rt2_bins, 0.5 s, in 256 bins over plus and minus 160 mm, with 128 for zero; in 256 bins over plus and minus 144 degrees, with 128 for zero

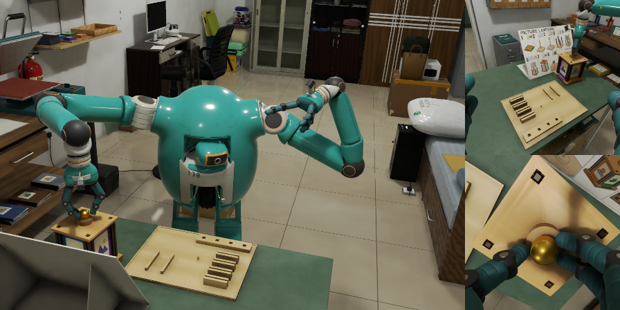R 496 -336 196, 1 0 -100, 31 -95 0, 26, tips 0 -22 145, 12 21 146, -12 22 146. L 280 247 414, 59 -75 -29, -78 -62 3, 126, tips 0 75 145, 12 -74 147, -12 -74 147. Base. Camera 1618 30 873, -91 4 -40, 2 100 4

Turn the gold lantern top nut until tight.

0 126 127 129 127 128 185 212 128 131 128 128 126 128 128 125 128 128 128 128 128 128 128 0 128 128 128 128 128 128 128 128 128 128 128 128
